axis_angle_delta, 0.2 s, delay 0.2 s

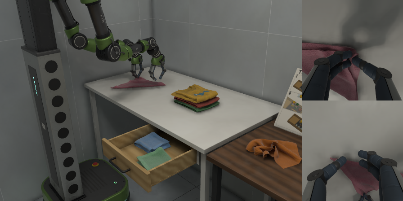R 555 -105 864, -5 6 -100, -98 20 6, 26, tips 0 -22 146, 12 20 147, -12 21 147. L 571 139 816, -6 -7 -100, 99 9 -6, 0, tips 0 7 142, 12 -9 145, -12 -9 145. Base. Camera -599 -1566 1479, 55 74 -38, 79 -61 -5

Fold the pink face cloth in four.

right position: 0.3 -0.4 0.2; gripper: 2.6; thumb: 0.0 0.0 0.0; index: 0.0 0.0 0.0; middle: 0.0 0.0 0.0
left position: -0.3 -0.3 1.8; rotation: 0.00 0.32 0.95 2.6; thumb: 0.0 -1.5 -0.8; index: 0.0 1.4 -0.6; middle: 0.0 1.4 -0.6
base: 0.0 0.0 0.0
